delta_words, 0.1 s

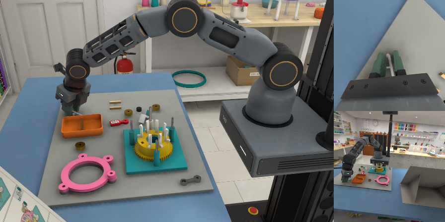R -307 546 913, -30 93 22, 57 -1 82, 22. Base. Camera 573, 1 52 86, 100 -3 0

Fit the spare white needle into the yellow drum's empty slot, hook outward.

R down 1 close 22
